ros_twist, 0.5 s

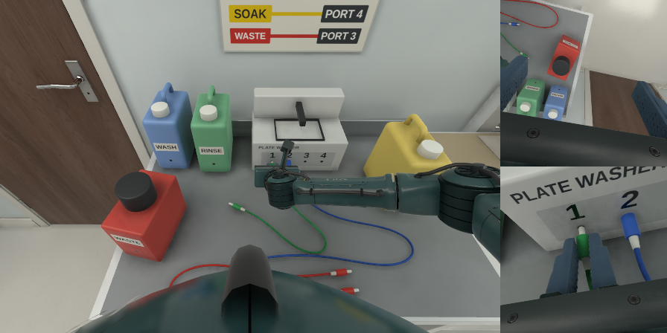R 580 -67 52, 82 0 -57, 0 -100 -1, 13. L 206 286 616, 0 0 -100, 0 100 0, 110. Base. Head 0 48. Camera 108 0 580, 67 0 -74, 0 -100 0

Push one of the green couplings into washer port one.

right_twist: {linear: {x: 0.043, y: 0.001, z: -0.001}, angular: {x: 0.00, y: 0.00, z: 0.00}}
right_gripper: {position: 0.000}
left_twist: {linear: {x: 0.000, y: 0.000, z: 0.000}, angular: {x: 0.00, y: 0.00, z: 0.00}}
left_gripper: {position: 0.110}
cmd_vel: {linear: {x: -0.001, y: 0.000}, angular: {z: -0.001}}
head: {pan: 0.00, tilt: 0.00}
